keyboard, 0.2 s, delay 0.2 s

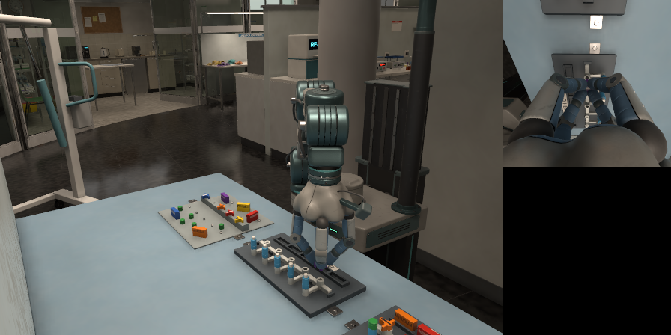R 124 418 680, 0 100 0, -98 0 21, 7, tips 0 -12 156, 14 0 157, 0 14 157, -13 0 157. Base. Camera 502, -1 32 95, 100 3 0

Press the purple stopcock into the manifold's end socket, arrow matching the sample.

> f1 x7
